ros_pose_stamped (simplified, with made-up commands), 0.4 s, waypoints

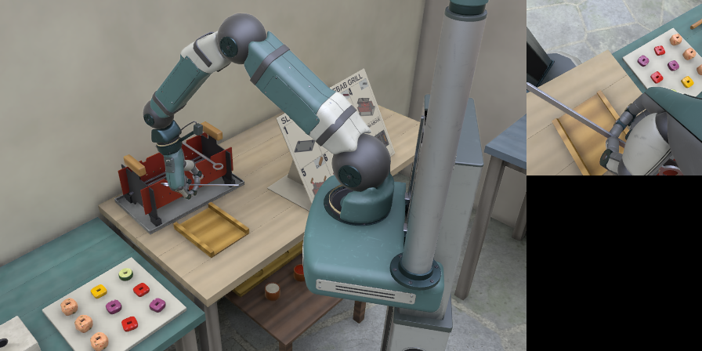R 489 -184 159, -37 -51 -78, 12 80 -58, 0, tips 18 37 106, 19 51 108, 7 44 66. Base. Camera 31 911 1042, 20 -79 -59, -97 -23 -2
pose: {position: {x: 0.4892, y: -0.1843, z: 0.1586}, orientation: {x: -0.113, y: -0.936, z: 0.292, w: 0.162}}
gripper: {position: 0.0000}
thumb: {thumb_x: 0.0175, thumb_y: 0.0374, thumb_z: 0.1057}
index: {index_x: 0.0192, index_y: 0.0513, index_z: 0.1077}
middle: {middle_x: 0.0067, middle_y: 0.0436, middle_z: 0.0660}
base: {forward: 0.0000, left: 0.0000, turn_left: 0.000}

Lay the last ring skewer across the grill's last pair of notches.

pose: {position: {x: 0.5155, y: -0.1986, z: 0.1776}, orientation: {x: -0.376, y: -0.851, z: 0.292, w: 0.223}}
gripper: {position: 0.0008}
thumb: {thumb_x: 0.0178, thumb_y: 0.0399, thumb_z: 0.1047}
index: {index_x: 0.0195, index_y: 0.0488, index_z: 0.1063}
middle: {middle_x: 0.0067, middle_y: 0.0437, middle_z: 0.0660}
